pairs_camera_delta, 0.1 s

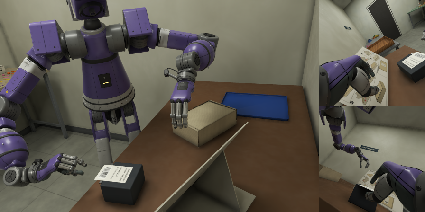R -277 223 819, 92 31 25, 40 -76 -51, 17, tips 15 25 124, 15 69 125, 6 44 74, -10 40 66. L 65 54 769, 3 98 20, 29 -20 93, 29, tips 15 -25 124, 21 -69 126, 4 -69 125, -13 -70 121. Base. Camera 611, -11 -90 -43

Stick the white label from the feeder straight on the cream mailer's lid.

R: position x=+11 y=+1 z=-1 grip=+1 thumb thumb_x=+0 thumb_y=+0 thumb_z=+0 index index_x=+0 index_y=+0 index_z=+0 middle middle_x=+0 middle_y=+0 middle_z=+0 ring ring_x=+0 ring_y=+0 ring_z=+0 | L: position x=+0 y=+0 z=+0 thumb thumb_x=+0 thumb_y=+0 thumb_z=+0 index index_x=+0 index_y=-1 index_z=-1 middle middle_x=+0 middle_y=+0 middle_z=+0 ring ring_x=+0 ring_y=+0 ring_z=+0
